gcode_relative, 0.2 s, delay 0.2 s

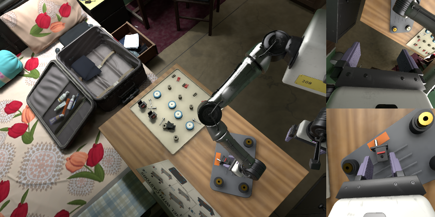R 450 -211 68, -7 -61 -79, -99 13 -1, 43. L 368 -18 465, 0 0 -100, 0 -100 0, 94. Base. Camera 753 -222 1299, -31 -33 -89, -48 87 -15

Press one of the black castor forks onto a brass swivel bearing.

T1 G91 G1 X-2.0 Y-6.1 Z-3.6 A-2.7 B0.7 C0.8 S43.3
